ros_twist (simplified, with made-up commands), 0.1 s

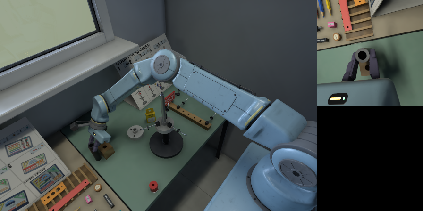R 690 253 94, 0 62 -79, 100 0 0, 25. Base. Camera 126 354 738, 54 -49 -69, -73 -68 -8

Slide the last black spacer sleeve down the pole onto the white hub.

twist: {linear: {x: 0.000, y: 0.000, z: 0.029}, angular: {x: 0.00, y: 0.00, z: 0.00}}
gripper: {position: 0.000}
cmd_vel: {linear: {x: 0.000, y: 0.000}, angular: {z: 0.00}}
